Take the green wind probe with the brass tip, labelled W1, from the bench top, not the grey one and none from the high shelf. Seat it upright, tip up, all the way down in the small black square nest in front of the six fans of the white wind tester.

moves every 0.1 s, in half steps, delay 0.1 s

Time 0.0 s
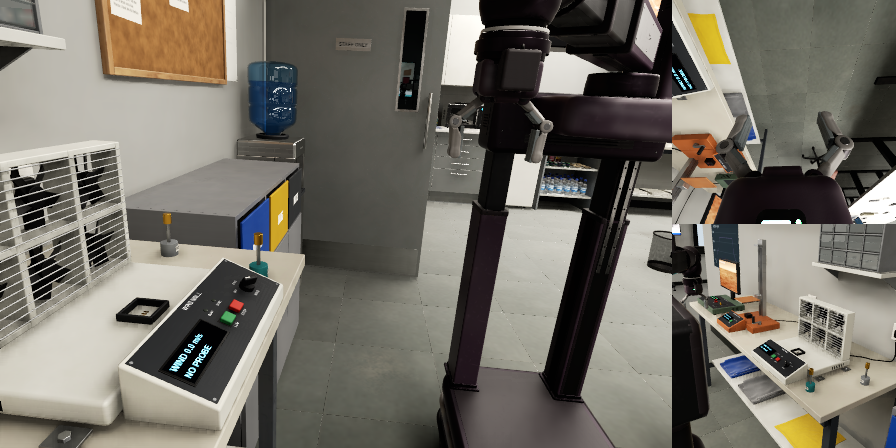C517 R545515363499600500600501491070e560466382

hold
R491500511503494503500
R478500529507484507500
R466498546510476510500
R460498554512472513500
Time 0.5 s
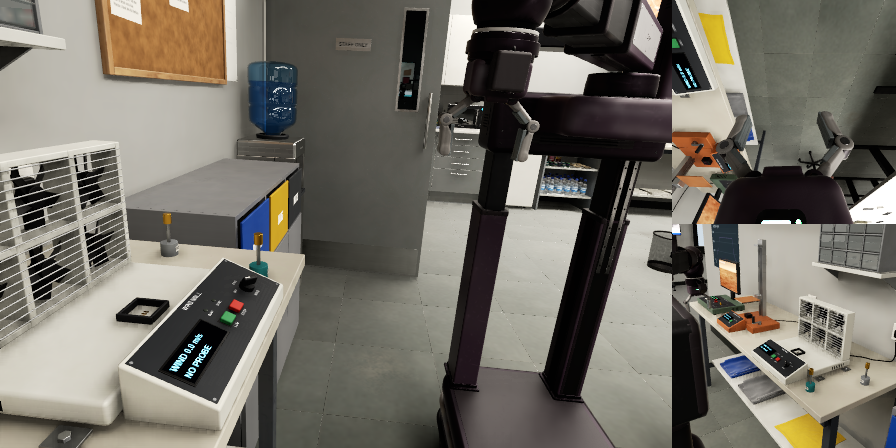C517 R540515369495600504600505502070e559466385

R456496558515470513500
R455494560515468513500
R453494558514468514500
R455492560514468514500
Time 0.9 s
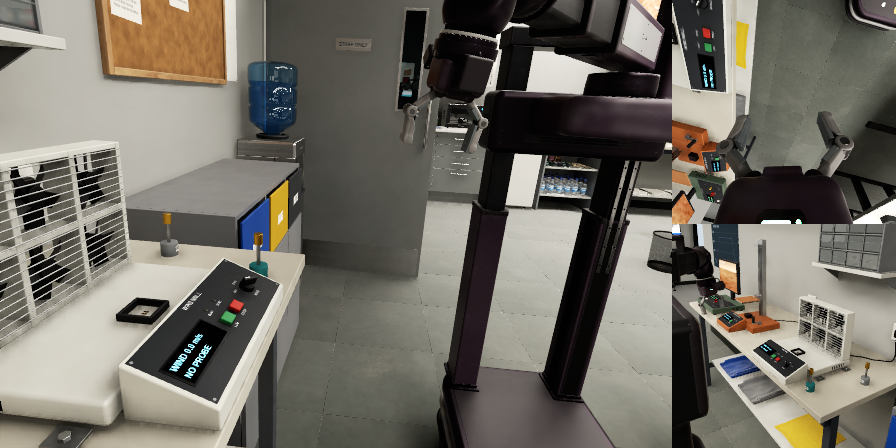C517 R530514382483598512596514526070e556466394

R455492560515468516500
R455490560515468516500
R455488560514470514500
R453486558514470514500
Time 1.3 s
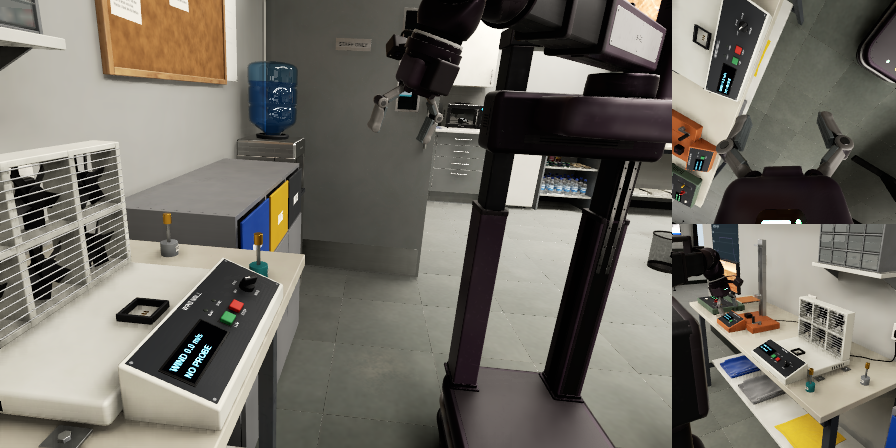C517 R521512395469594516585520550070e554466404

R453486558515468516500
R456488558517468515500
R455486560515468513500
R453484558514468514500
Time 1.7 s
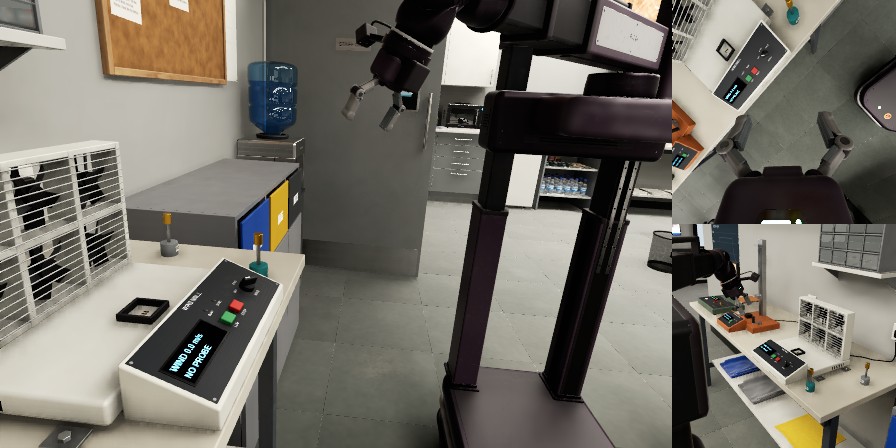C517 R510509408455588517568520571070e551467415

R455484560514468514500
R456482558514468514500
R455482557514468514500
R455482557514470514500
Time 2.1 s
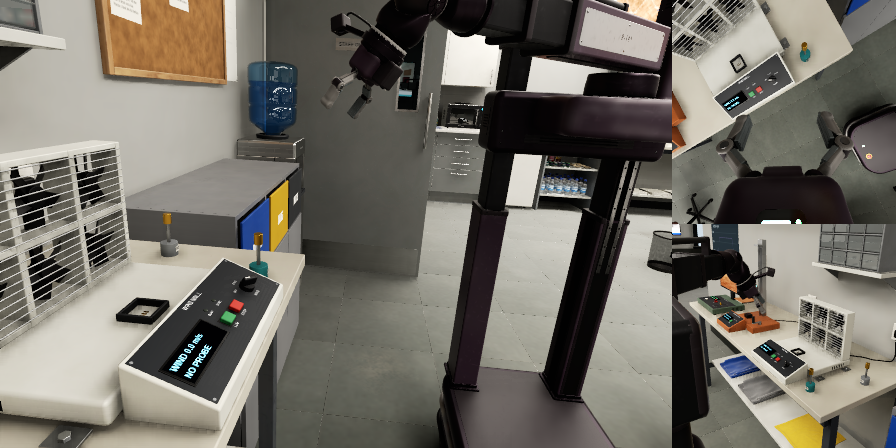C517 R501506421442581514546518587070e549467428

R455480560514470514500
R455480560515468516490
R456480558515468516500
R455482557514468514480
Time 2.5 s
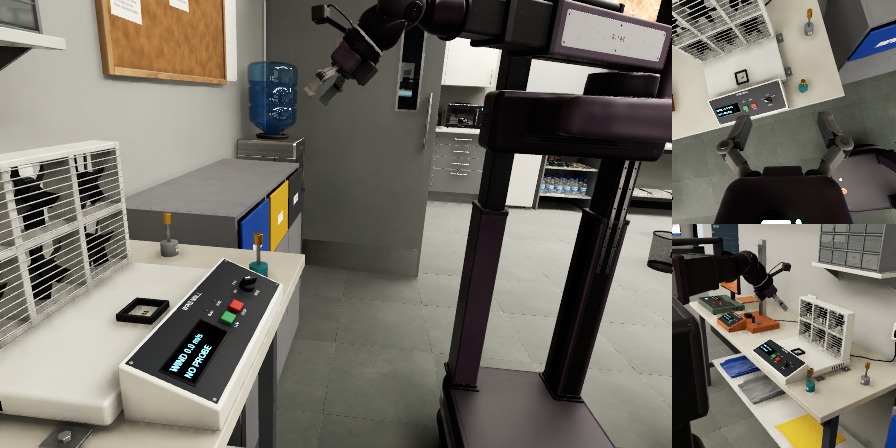C517 R491502434431572507522512597065e545467442

R455482557514468514500
R456480558514468514500
R462484550512472513500
R471486539510480510500
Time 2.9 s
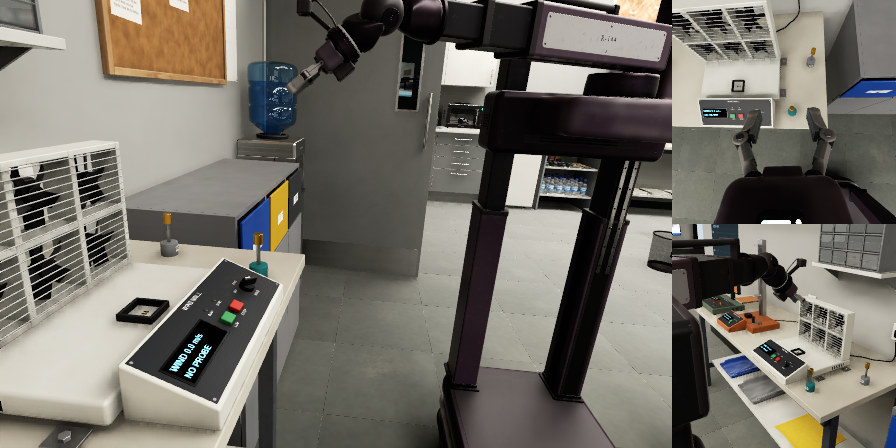C517 R481498446424565497498503600050e541467456

R482492522506488506500
R493496507
R499498501
hold
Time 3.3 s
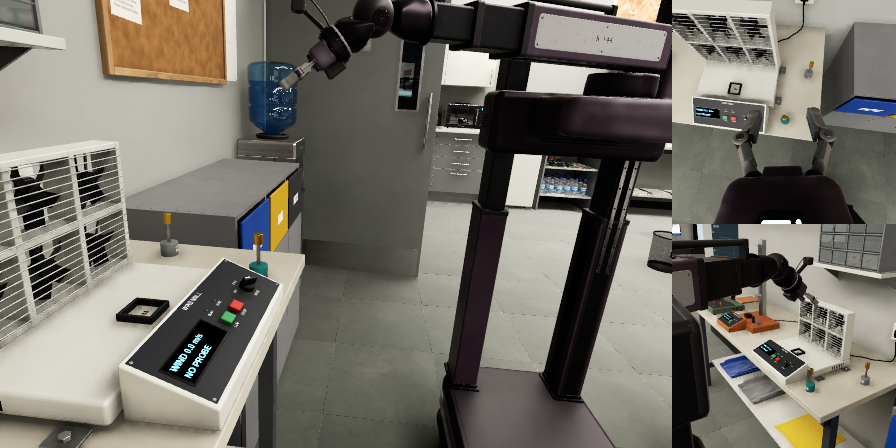C517 R479497449422563494493500600050e540467460

hold
R500502500
R500508500e500508500
R500518500e501520499
R500528500e501530499
R500536497e501536499
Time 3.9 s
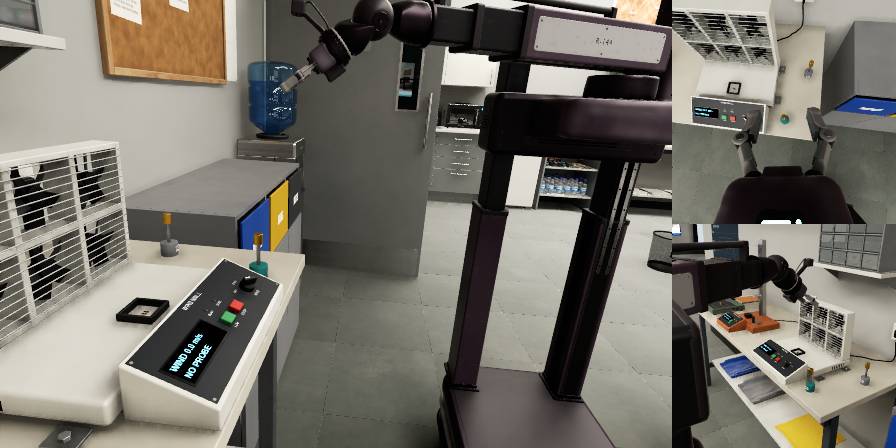C517 R479500449423563494493500600050e540470460

R500544497e499540499
R500552500e497544500
R500556500e496544501
R500554500e497544500
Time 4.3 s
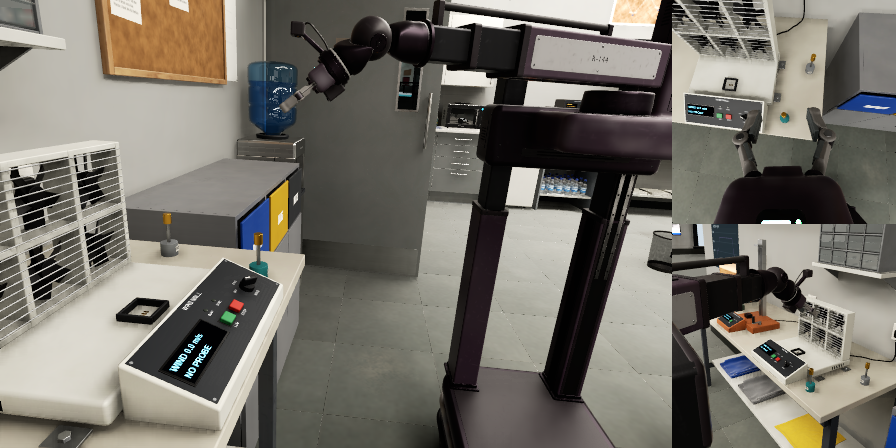C517 R479510449423564494493500600050e539480460

R500552500e500544500
R500550500e500544500
R500552500e500544500
R500552500e500544500
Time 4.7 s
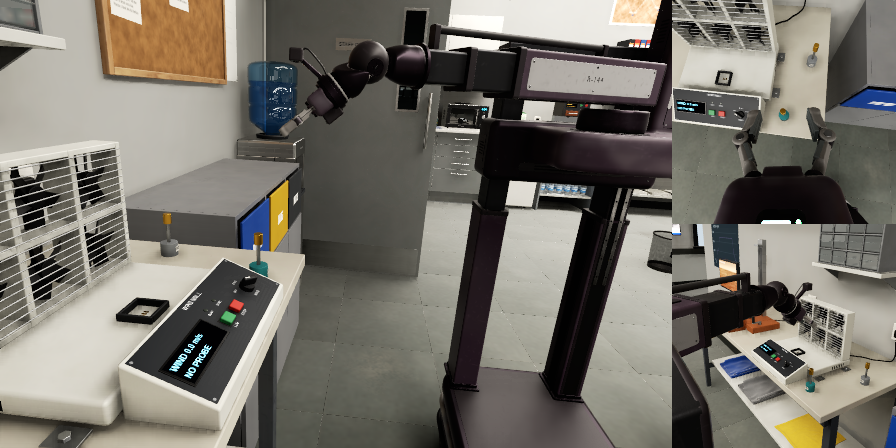C517 R479520449424564495493500600050e539490460

R500552500e500544500
R500550500e500544500
R500550500e500544500
R500550500e500544500
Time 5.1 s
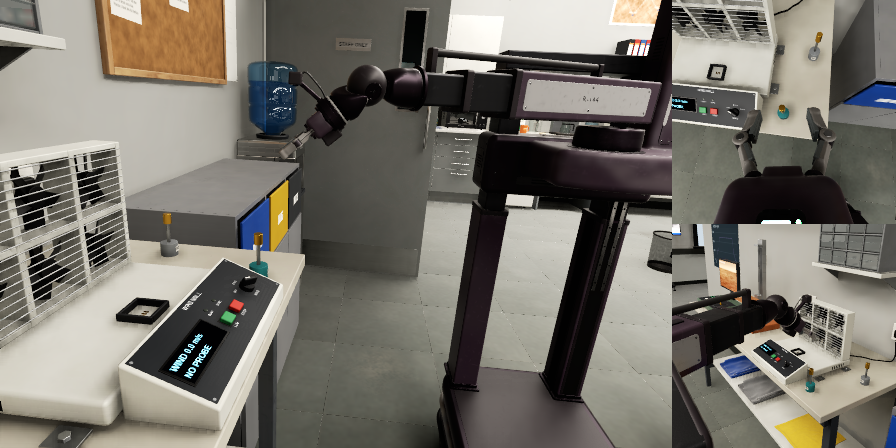C517 R479530449424564495493500600050e539500460

R501550499e500544500
R501550499e500544500
R500552500e499544499
R500550500e500544500
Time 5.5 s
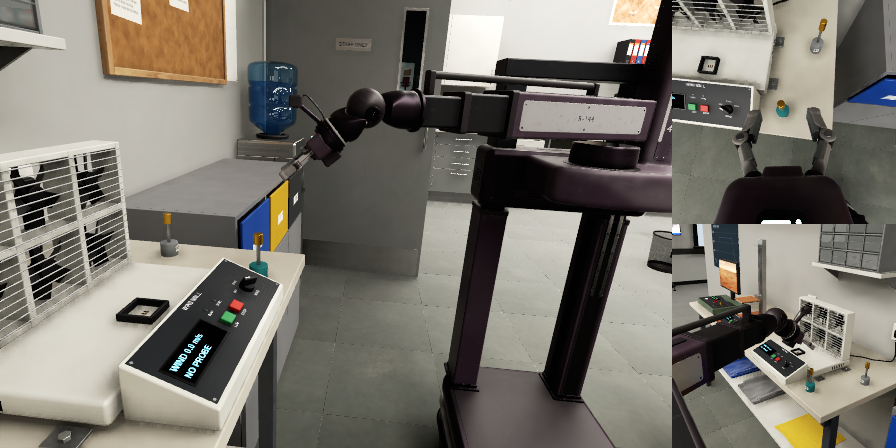C517 R479539449424564494493500600050e539507460

R500550500e500544500
R500550500e500544500
R500550500e499544499
R500552500e499544499
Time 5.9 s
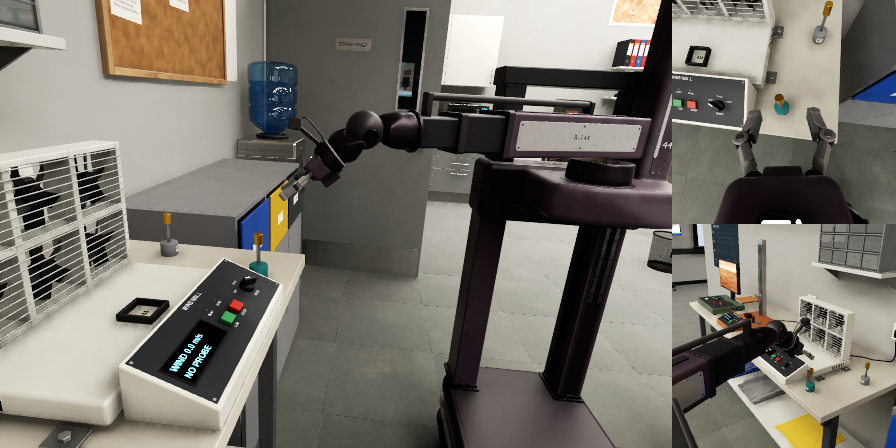C517 R479550449424564495493500600050e539520460

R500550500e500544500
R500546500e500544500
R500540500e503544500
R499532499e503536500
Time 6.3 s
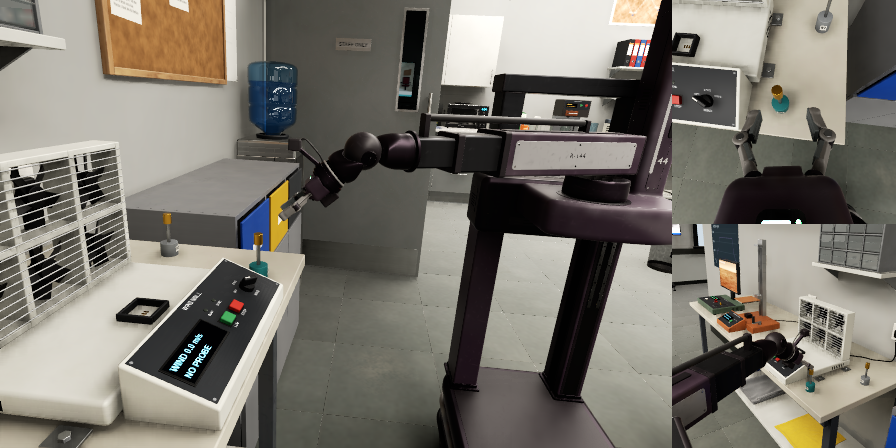C517 R479560449423564494493500600050e539530460

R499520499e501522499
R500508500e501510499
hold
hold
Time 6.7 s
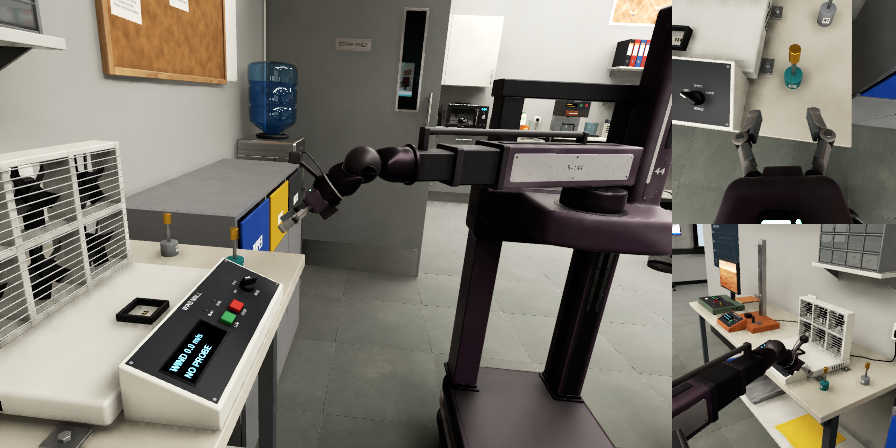C517 R479563449423563494493500600050e540533460

hold
R476500506
R450500514501504501500
R433500520
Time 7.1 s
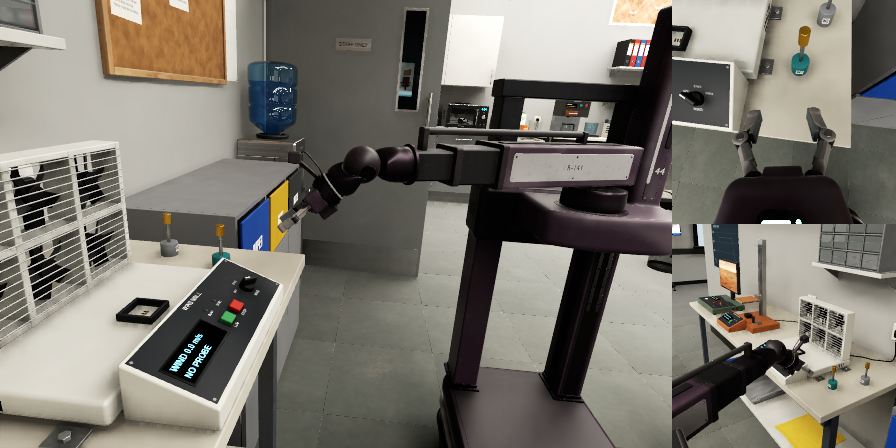C517 R475563450422563495494500600050e534533461

R433500520500504500500
R449500516500504500500
R469500511
R487500504
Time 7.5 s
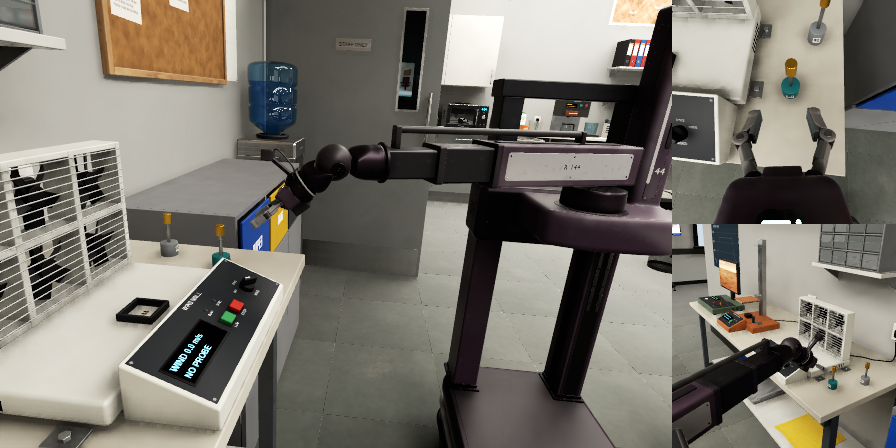C517 R463563454422563497497500600050e523533463

hold
R500500500
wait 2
R473512504500502492500
R446526507501504480500
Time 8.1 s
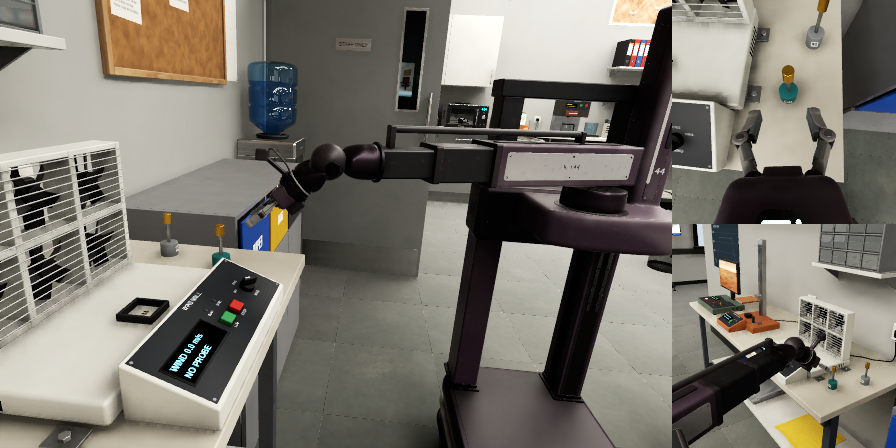C517 R462564454423564498497500600050e520533463

R430532508499502476500
R436528505501502477500
R453520503500502483500
R467514501500500489500
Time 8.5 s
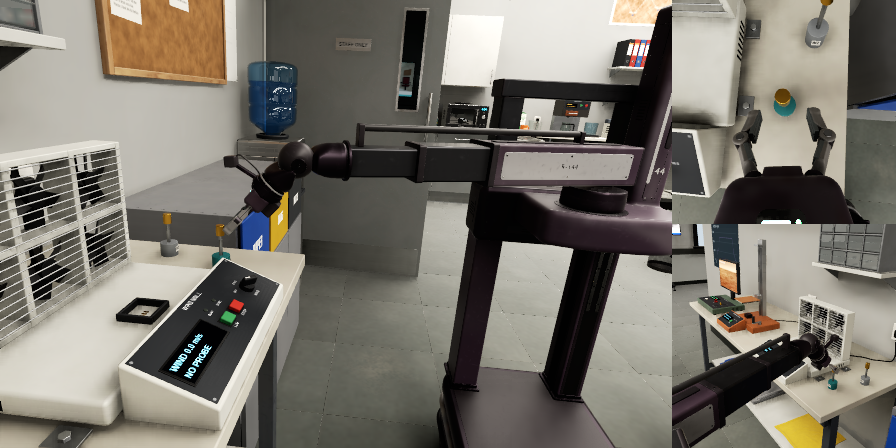C517 R448569456434576499499500600050e502533463

R484508501499500493500
hold
hold
R501498499500500500465
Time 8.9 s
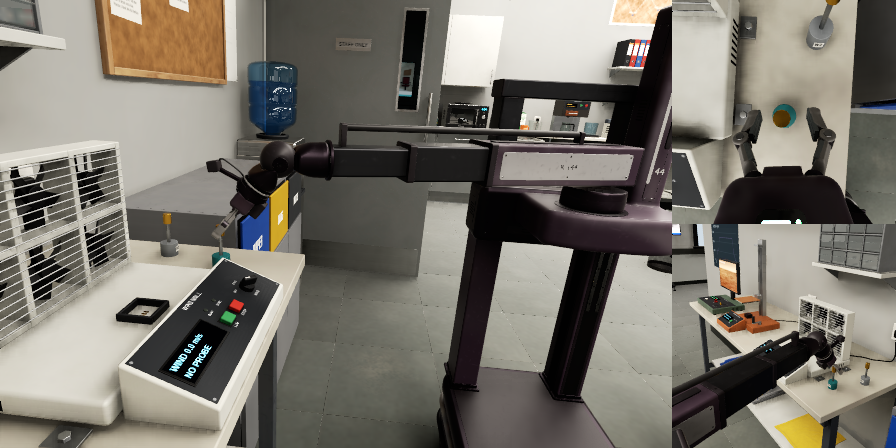C517 R445571456438578499499501600050e498533463

hold
hold
hold
hold
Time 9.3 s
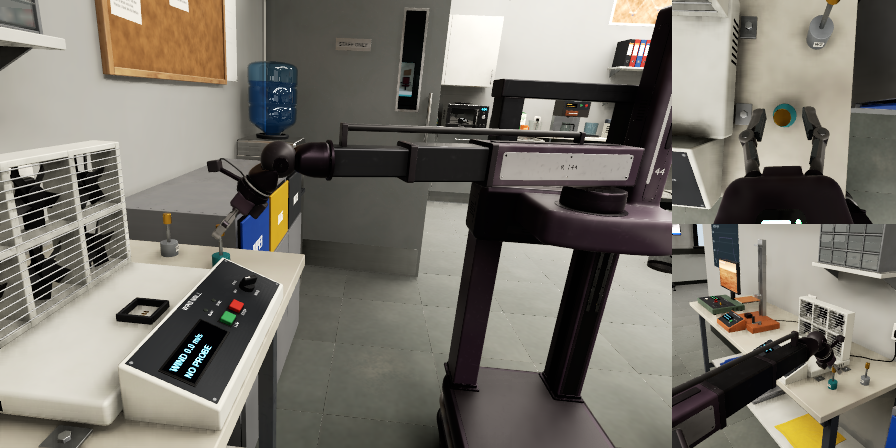C517 R445571456438578499499501600035e499533463

hold
hold
hold
R500496500501500499496
R500482500e499482499
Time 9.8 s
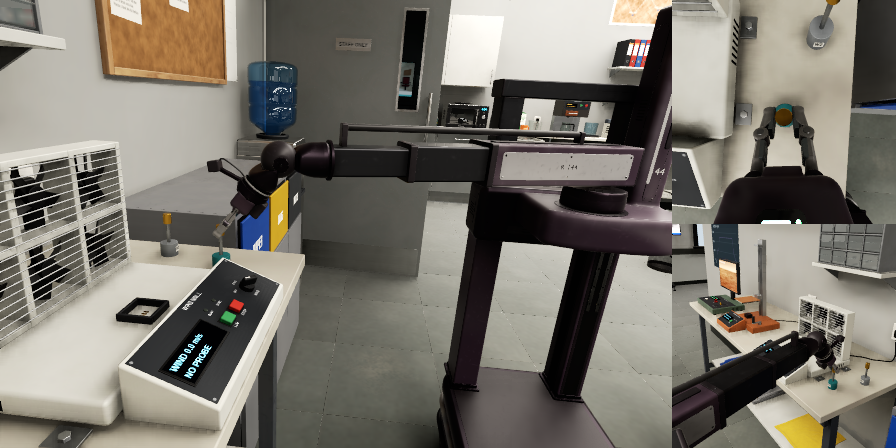C517 R445571456438578499499501600017e499532463

R499464499e500466500
R500452500e503456500
R500446500e504456502
R500446500e506456500
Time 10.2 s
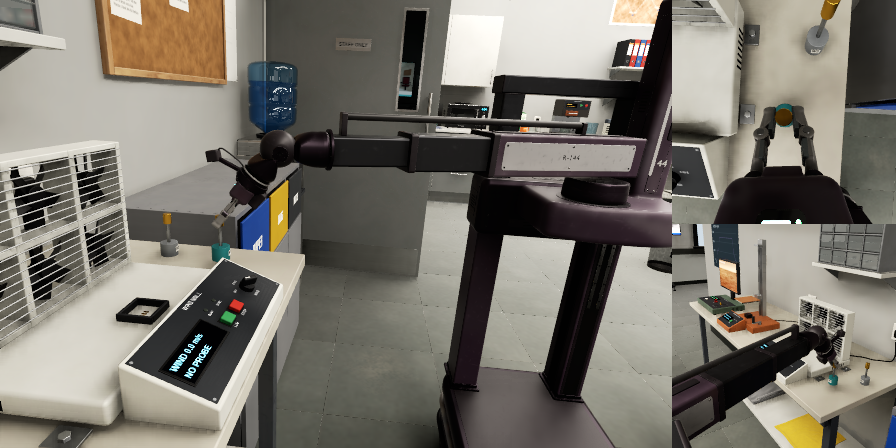C517 R445563456438578499499500600017e499524463

R500452500500500500500e501456501
R500466500e497466500
hold
hold
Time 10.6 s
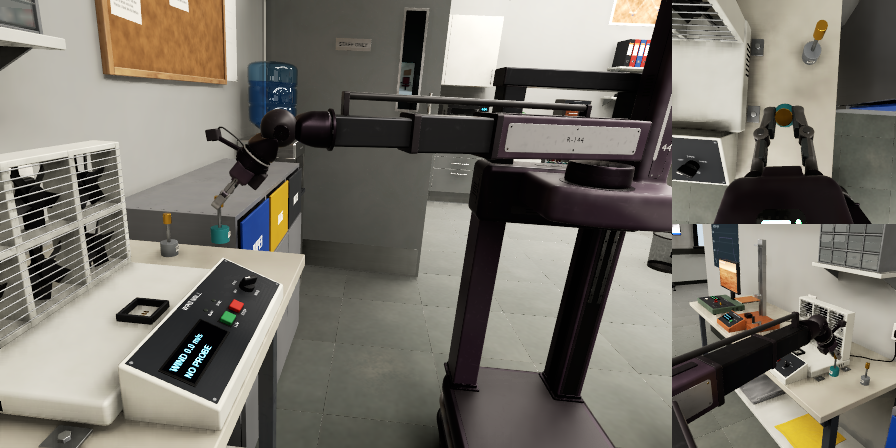C517 R445555456438578499499500600017e499517463

R499502496
R496500476500498500500
R490498452500494500500
R483498427500490500500
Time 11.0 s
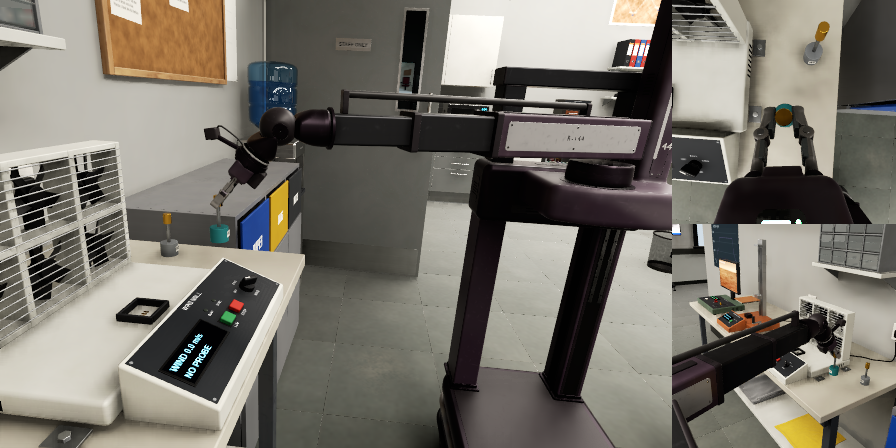C517 R444555452438578499498500600017e497517459

R480500415499488499500
R477500409499488499500
R478500407500488500500
R480500406499488501500
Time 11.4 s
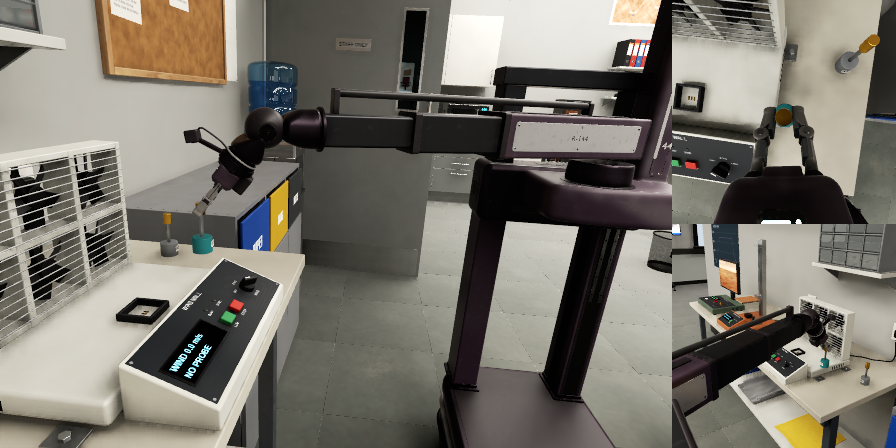C517 R439555434438578493489500599017e491517444

R481498410499490501500
R484498419500490500500
R486500433500492500500
R493500452499494499500
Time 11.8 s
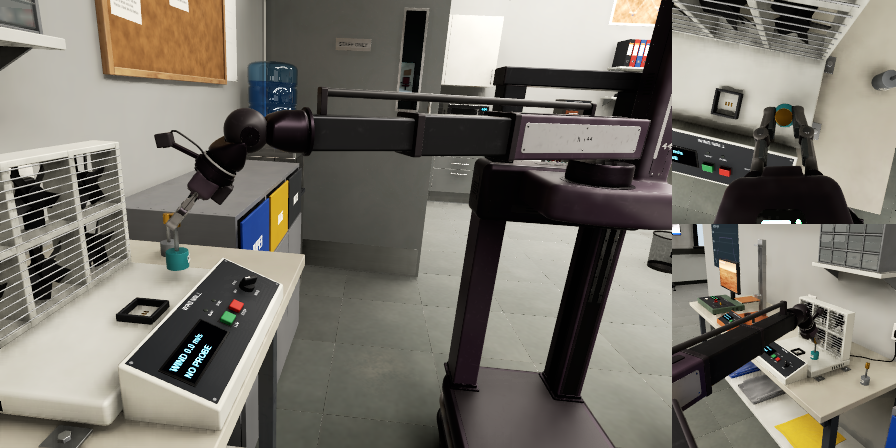C517 R435555415439578488482500598017e487517430

R495500472
R499498487499498501500
hold
hold
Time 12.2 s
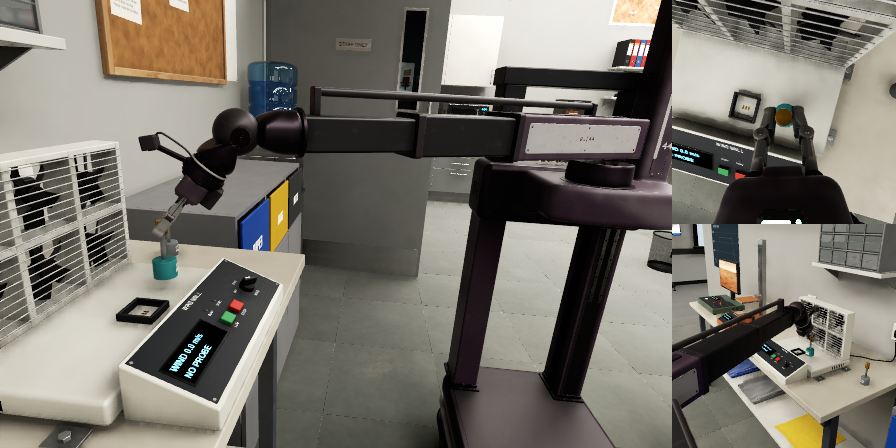C517 R434555410439578486480501598017e486517427

R500500500
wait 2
R499500467
R499500435
R499502415
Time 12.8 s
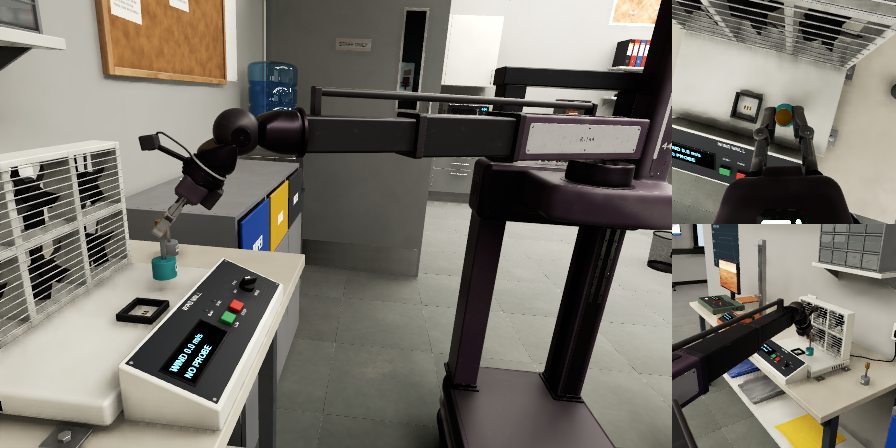C517 R434555405439578486479501598017e486517421

R499500415
R499498438
R499498465
R502500487
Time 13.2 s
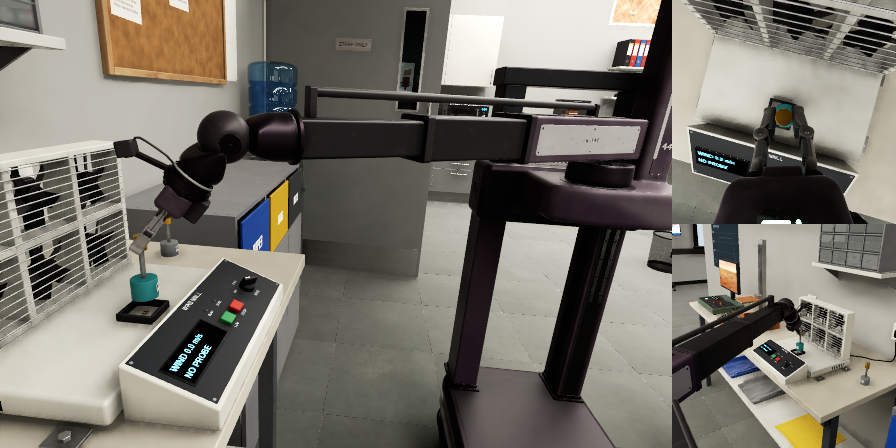C517 R434555390439578487480501598017e485517408

hold
hold
hold
hold
R500504500
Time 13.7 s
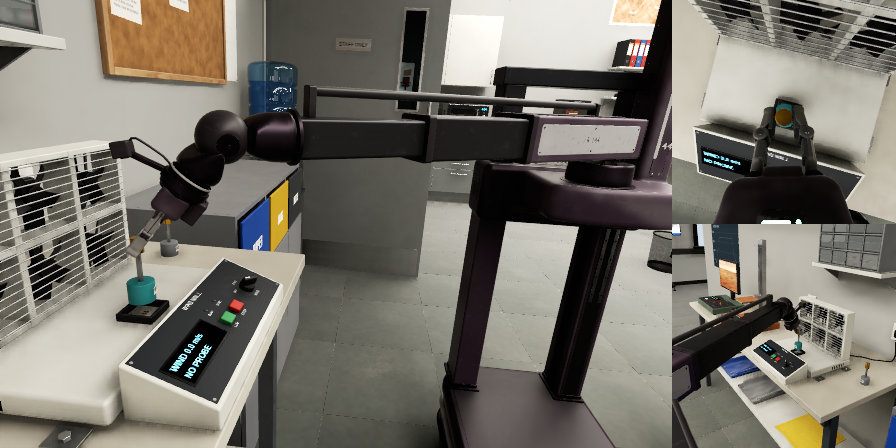C517 R434555389439578486480501598017e485517408

R500516500e499518499
R500530500e499530499
R500534500e499534499
R500524500e499524499
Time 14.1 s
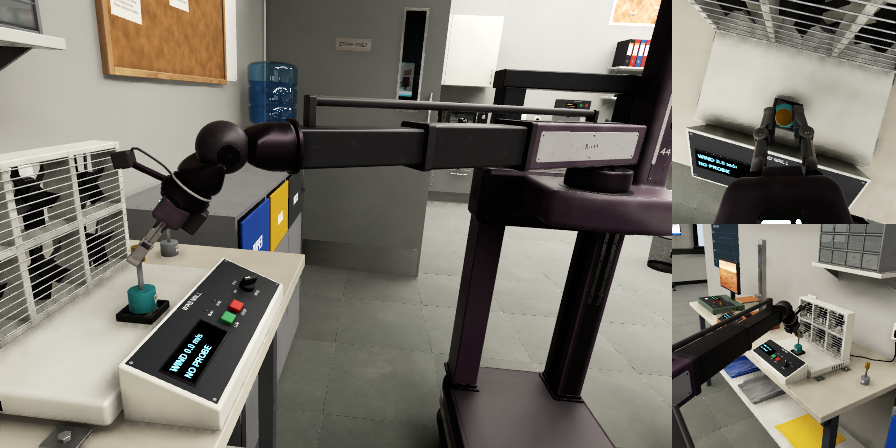C517 R434560389439578486480501598017e485522408

hold
hold
hold
hold
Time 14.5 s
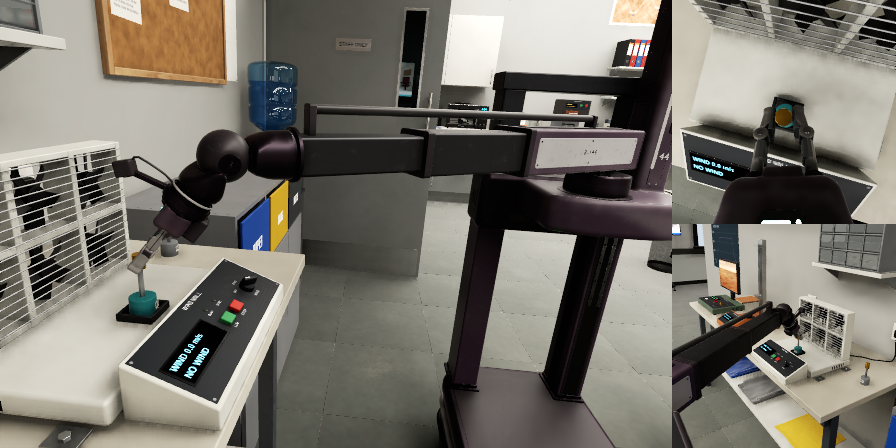C517 R434561389439578486479501598017e485523408

R499500501501500499515
hold
hold
hold
R501500499500500500538
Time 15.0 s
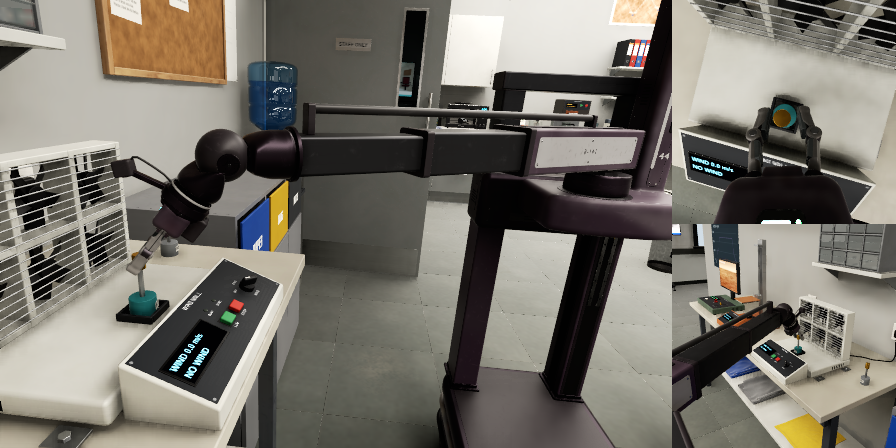C517 R434561389439578487479501598032e485523408

R516498502500500503500
R532494508500500506500
R549490511498500510500
R561488511497500511500
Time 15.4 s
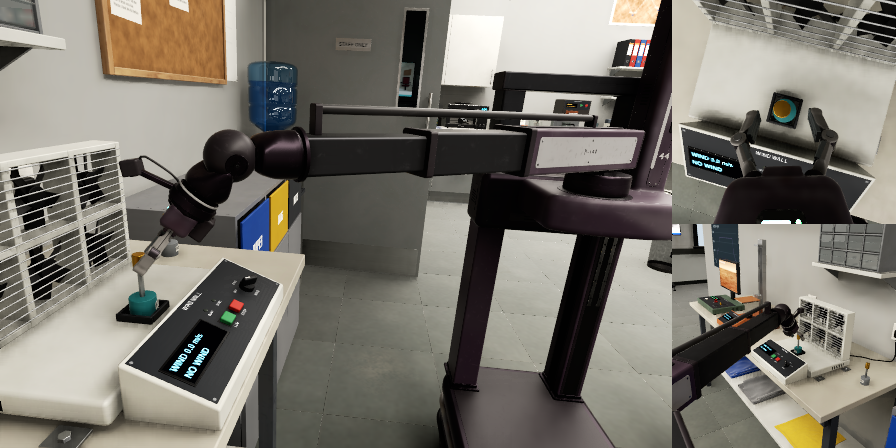C517 R439560390437577487479500598065e492523410

R565488513498498510500
R565486513500498511500
R556486513498500510500
R542490510498500507500
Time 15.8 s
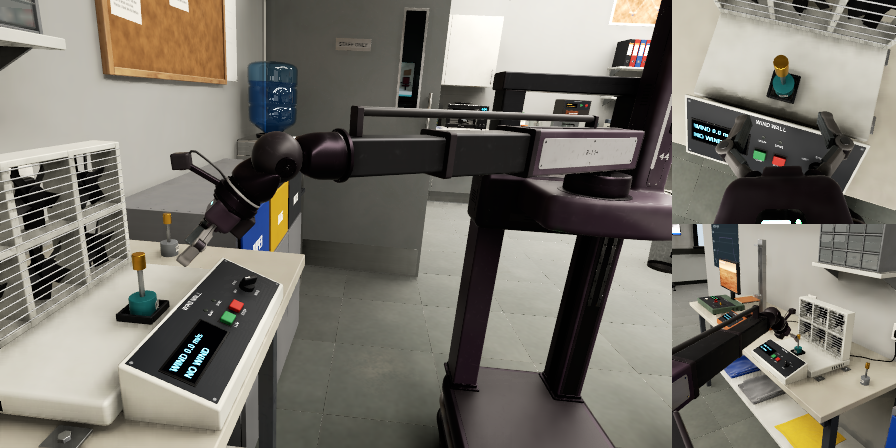C517 R453558393431571485479500598070e509523414

R522494506
hold
R500500500500500500500
hold
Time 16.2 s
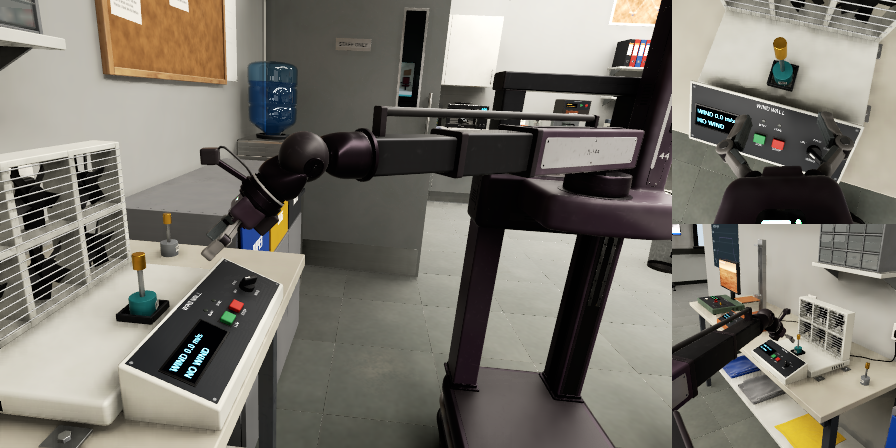C517 R457556394429569485478500598070e512523415

hold
hold
hold
hold
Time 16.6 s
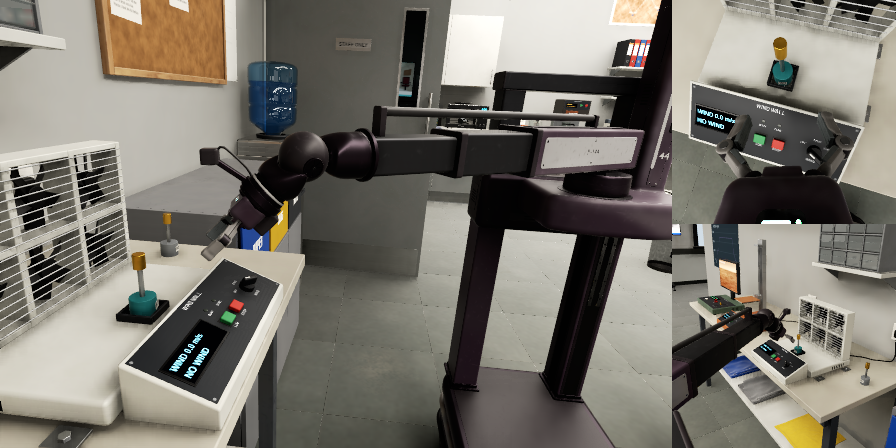C517 R457557394429569485478500598070e512523415

hold
hold
hold
